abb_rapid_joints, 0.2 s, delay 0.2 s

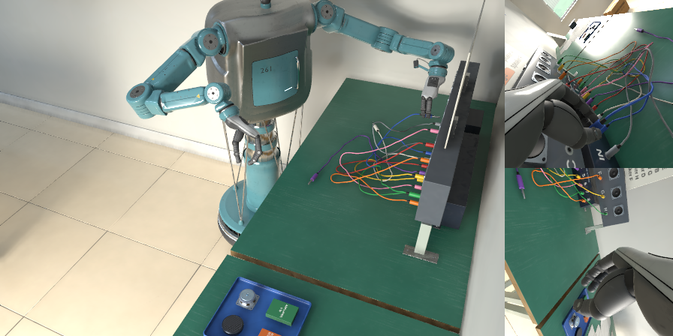R joints 33 66 -24 131 46 -68 -7, 485 -316 227, 38 -37 -85, 69 72 -1, 24, tips 15 27 124, 21 67 125, 4 66 125. L joints 36 59 -14 83 90 -74 -54, 511 420 166, 9 0 -100, -59 81 -5, 8, tips 13 -33 124, 20 -56 125, 4 -56 125. Torso joints 293. Base. Camera 1545 -815 1114, -70 35 -62, 47 88 -4
T_ROB_R: MoveAbsJ [32.6,66.3,-24.1,130.8,46.2,-68.0,-7.2], vmax, fine, tool0;
T_ROB_R: g_MoveTo 24.2;
T_ROB_R: Set_thumb [15.0,27.3,124.4];
T_ROB_R: Set_index [21.1,66.7,125.4];
T_ROB_R: Set_middle [4.0,66.2,125.4];
T_ROB_L: MoveAbsJ [35.7,59.2,-14.4,83.3,89.9,-74.5,-54.4], vmax, fine, tool0;
T_ROB_L: g_MoveTo 7.7;
T_ROB_L: Set_thumb [13.1,-33.2,124.2];
T_ROB_L: Set_index [20.4,-55.6,125.3];
T_ROB_L: Set_middle [3.8,-56.3,124.9];
Set_torso [292.7];
Set_base [0.0,0.0,0.0];

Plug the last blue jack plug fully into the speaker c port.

T_ROB_R: Set_thumb [14.8,27.2,124.4];
T_ROB_R: Set_index [21.1,66.6,125.5];
T_ROB_R: Set_middle [4.0,66.3,125.4];
T_ROB_L: MoveAbsJ [39.4,57.6,-16.0,79.8,88.5,-76.0,-53.9], vmax, fine, tool0;
T_ROB_L: g_MoveTo 0.0;
T_ROB_L: Set_thumb [15.8,-52.0,117.5];
T_ROB_L: Set_index [19.9,-44.3,120.8];
T_ROB_L: Set_middle [4.3,-50.6,122.4];
